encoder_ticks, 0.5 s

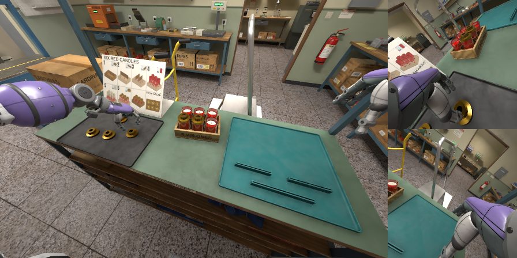R joints 119 66 -79 115 -106 82 -130, 497 -253 307, 0 0 -100, 100 0 0, 96, tips 15 -12 123, 21 106 124, 4 106 125, -13 107 122. L joints 88 82 -87 82 117 -41 -46, 469 464 70, 0 0 -100, -87 49 0, 51, tips 15 -13 124, 24 -79 125, 7 -80 125, -10 -40 66. Torso joints 477. Base. Camera 139 26 508, 66 23 -72, 32 -95 0
3406,2798,1151,3362,837,2981,566,96,15,-12,123,21,106,124,4,106,125,-13,107,122,3046,2982,1060,2977,3382,1579,1524,51,15,-13,124,24,-79,125,7,-80,125,-10,-40,66,477,0,0,2048

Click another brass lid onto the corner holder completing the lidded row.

3406,2797,1151,3362,836,2981,566,96,15,-12,123,21,106,124,4,106,125,-13,107,122,3020,2975,1062,2939,3429,1583,1458,51,15,-13,124,24,-79,125,7,-79,125,-10,-40,65,477,0,0,2048
